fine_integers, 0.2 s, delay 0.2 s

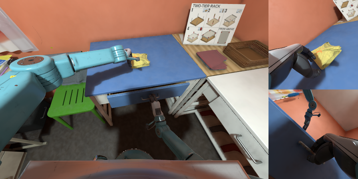R 509 -115 700, 92 18 -34, 34 6 94, 14, tips 15 31 124, 21 62 125, 4 59 126. L 693 23 858, 22 -21 -95, -98 -3 -22, 40, tips 15 -19 125, 21 -74 125, 4 -74 125. Base. Head 0 55. Camera 165 0 1289, 57 0 -82, 0 -100 0
50889,-11500,69963,13412,16255,11430,1442,1516,3090,12432,2113,6183,12519,392,5881,12557,69328,2327,85787,-22018,21784,-4801,4036,1473,-1902,12455,2097,-7430,12550,405,-7444,12509,0,0,0,-9,9595

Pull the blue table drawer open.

50890,-11500,69963,13412,16254,11431,87,1526,3727,12434,2113,5438,12524,390,4999,12570,69327,2322,85786,-22018,21784,-4801,4065,1498,-1950,12457,2094,-7435,12547,409,-7450,12505,8,2,0,-8,9592
